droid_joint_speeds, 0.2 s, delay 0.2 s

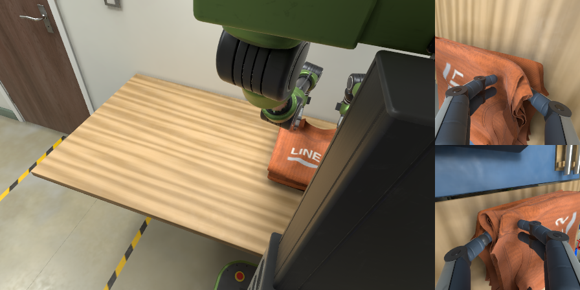R joints -12 37 52 -5 -78 -164, 623 -104 84, -48 1 -88, -87 8 48, 34, tips 0 -26 146, 12 25 147, -12 25 147. L joints -13 37 51 -5 -78 -163, 621 91 83, -48 0 -88, 87 6 -48, 35, tips 0 27 145, 12 -25 147, -12 -25 147. Torso joints 696. Base. Camera -321 181 843, 67 17 -72, 30 -95 6

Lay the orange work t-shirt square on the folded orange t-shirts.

[0.01, -0.01, 0.03, 0.01, 0.04, -0.01, 0.63, 0.000, -0.011, 0.000, 0.000, 0.009, 0.000, 0.000, 0.009, 0.000, 0.01, 0.02, -0.03, 0.01, 0.04, -0.01, 0.63, 0.000, 0.005, 0.000, 0.000, -0.006, 0.001, 0.000, -0.006, 0.001, 0.000, 0.000, 0.000, 0.00]
